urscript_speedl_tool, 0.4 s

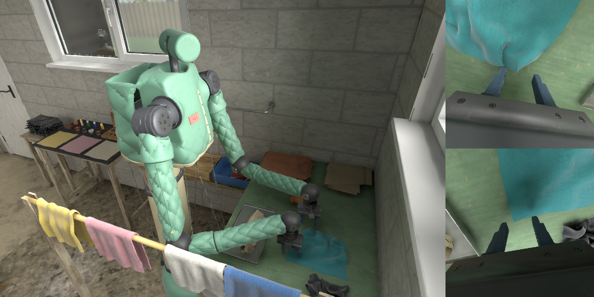R 255 1122 833, 5 100 -2, 91 -6 -40, 47. L 389 1117 1007, 6 100 -2, -92 6 40, 50. Base. Camera 1974, -3 53 85, 100 6 0

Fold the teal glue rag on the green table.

speedl(in_tool([-0.001, -0.004, 0.042, 0.00, 0.00, 0.00]), a=5) # right
rq_move(147) # right
speedl(in_tool([0.001, -0.011, 0.054, -0.04, 0.00, 0.00]), a=5) # left
rq_move(138) # left
set_base([0.000, 0.000, 0.000])
